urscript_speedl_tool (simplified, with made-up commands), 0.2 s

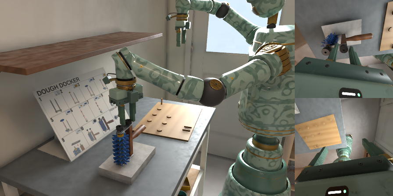R 189 191 1360, 0 100 0, 36 0 93, 110. L -73 370 753, 0 100 -1, 74 0 68, 33. Base. Camera 552, 0 36 93, 100 1 0

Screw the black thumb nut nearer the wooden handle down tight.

right: speedl(in_tool([0.000, 0.000, 0.000, 0.00, 0.00, 0.00]), a=5)
right: rq_move(0)
left: speedl(in_tool([-0.001, -0.002, 0.001, 0.01, 0.01, -1.02]), a=5)
left: rq_move(179)
set_base([0.000, 0.000, 0.00])
